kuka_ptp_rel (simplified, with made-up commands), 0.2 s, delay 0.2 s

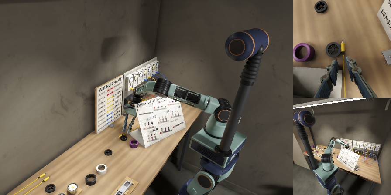R joints -38 74 -50 80 82 73 -137, 580 194 38, -8 40 -91, 98 18 -1, 25. Torso joints 425. Base. Camera -348 1144 1036, 56 -68 -48, -73 -67 10

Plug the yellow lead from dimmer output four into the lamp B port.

PTP_REL {A1 0.07, A2 0.25, A3 0.21, A4 -0.26, A5 0.06, A6 -0.21, A7 0.10}
